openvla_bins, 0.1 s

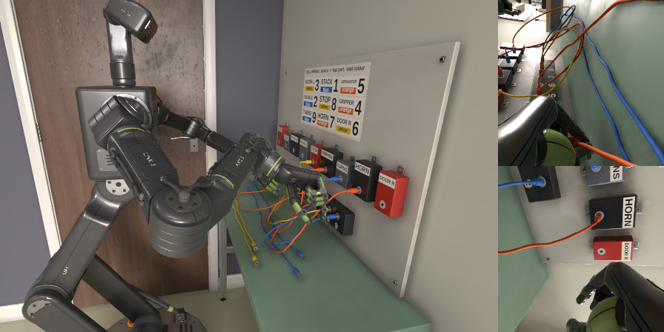R 154 117 637, 28 87 -41, 94 -16 30, 11, tips 15 28 125, 15 65 125, 7 43 74, -10 40 66, -22 39 60. L 122 122 1234, 68 67 31, -24 -20 95, 0, tips 18 -40 123, 17 -51 125, 7 -44 66, -10 -42 58, -22 -41 53. Base. Camera 497, 2 -96 -29

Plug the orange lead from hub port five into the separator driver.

128 128 127 128 128 128 29 128 128 128 128 128 128 128 128 128 128 128 128 128 128 128 128 128 128 128 128 128 0 128 127 128 128 128 128 128 128 128 128 128 128 128 128 128 128 128 128
